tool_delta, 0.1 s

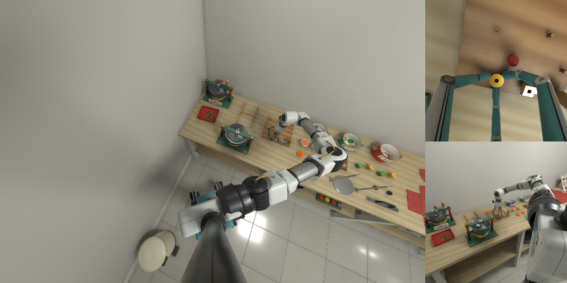R 488 1069 508, 0 100 1, 78 0 -63, 25, tips 0 -18 200, 17 10 200, -17 10 200. Camera 1892, -1 92 40, 100 1 0

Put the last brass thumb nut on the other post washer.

R500500500500500500484t500508499i489493499m511494498
